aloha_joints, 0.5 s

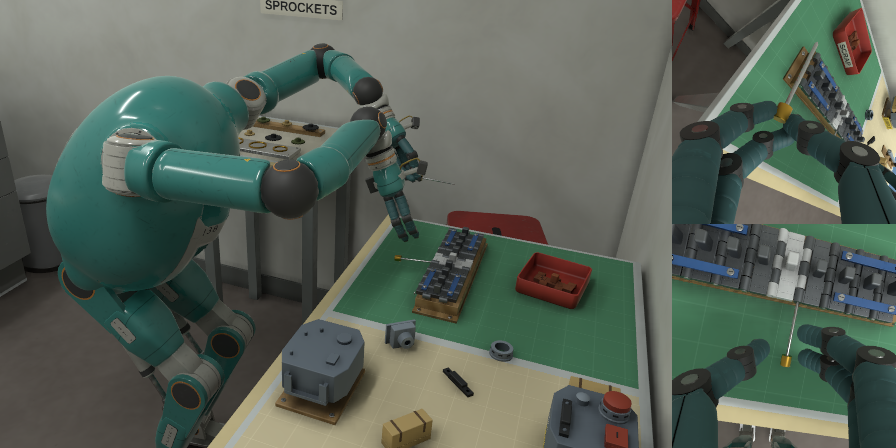R joints 119 40 -70 98 -112 95 -17, 574 0 90, 43 -4 -90, 14 -98 11, 23, tips 0 -21 145, 12 19 146, -12 19 146. L joints 87 98 -50 130 -106 48 14, 545 220 122, 61 -35 -71, 36 -67 65, 0, tips 0 8 145, 12 -13 146, -12 2 144. Torso joints 335. Base. Camera 740 -1138 675, -24 86 -45, 96 29 2
[1.513, 1.715, -0.867, 2.270, -1.847, 0.835, 0.237, 0.00, 0.000, 0.008, 0.145, 0.012, -0.013, 0.146, -0.012, 0.002, 0.144, 2.071, 0.699, -1.220, 1.719, -1.956, 1.650, -0.297, 0.18, 0.000, -0.021, 0.145, 0.012, 0.019, 0.146, -0.012, 0.019, 0.146, 0.335, 0.000, 0.000, 0.000]

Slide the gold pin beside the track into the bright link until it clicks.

[1.513, 1.714, -0.867, 2.270, -1.849, 0.835, 0.238, 0.00, 0.000, -0.003, 0.140, 0.012, 0.003, 0.139, -0.012, 0.007, 0.142, 1.995, 0.686, -1.207, 1.953, -2.127, 1.757, 0.475, 0.18, 0.000, -0.020, 0.145, 0.012, 0.019, 0.146, -0.012, 0.020, 0.146, 0.335, 0.000, 0.000, 0.000]
